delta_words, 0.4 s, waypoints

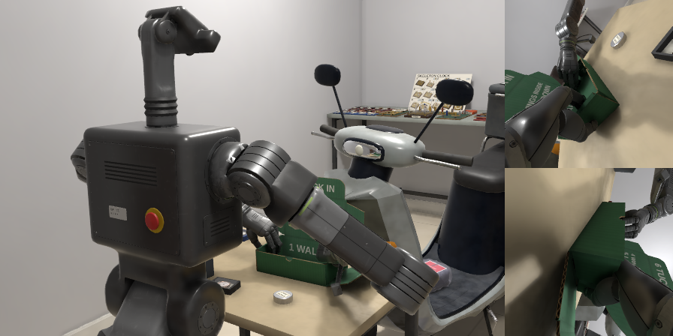R 218 600 1443, 50 53 68, -80 0 59, 0, tips 11 40 124, 23 52 125, 6 51 124, -10 43 56, -22 42 51. L 23 596 1519, 29 95 12, -77 16 62, 4, tips 18 -36 123, 22 -55 123, 6 -55 121, -10 -44 57, -21 -41 53. Base. Camera 1407, -1 22 98, 100 4 0

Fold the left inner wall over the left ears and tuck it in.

R left 2 down 9 near 2 tipnear 1t510537479i495481490m498483489r500500500l500500500 L up 1 tipnear 3 cw 3 tipright 11 close 3t501467483i499511496m499510495r500500499l499498497 B500500500
